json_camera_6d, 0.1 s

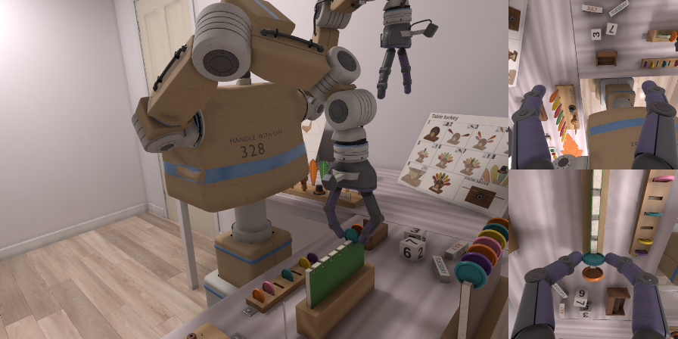R 186 123 629, 8 97 25, -70 -12 71, 29, tips 0 -22 146, 0 23 147. L 341 -191 797, 8 97 25, -71 23 -66, 126, tips 0 75 146, 0 -74 147. Base. Camera 424, -8 -97 -25
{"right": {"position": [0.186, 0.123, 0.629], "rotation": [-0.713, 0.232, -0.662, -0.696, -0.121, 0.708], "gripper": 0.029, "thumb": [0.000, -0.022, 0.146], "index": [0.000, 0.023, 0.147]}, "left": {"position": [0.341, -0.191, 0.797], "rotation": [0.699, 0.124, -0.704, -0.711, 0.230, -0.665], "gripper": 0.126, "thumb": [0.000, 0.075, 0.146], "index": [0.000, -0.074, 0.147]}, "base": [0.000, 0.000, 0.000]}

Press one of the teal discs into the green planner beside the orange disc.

{"right": {"position": [0.186, 0.123, 0.629], "rotation": [-0.713, 0.232, -0.662, -0.696, -0.121, 0.707], "gripper": 0.012, "thumb": [0.000, -0.015, 0.144], "index": [0.000, 0.013, 0.144]}, "left": {"position": [0.341, -0.191, 0.797], "rotation": [0.699, 0.124, -0.704, -0.711, 0.230, -0.665], "gripper": 0.126, "thumb": [0.000, 0.075, 0.146], "index": [0.000, -0.074, 0.147]}, "base": [0.000, 0.000, 0.000]}
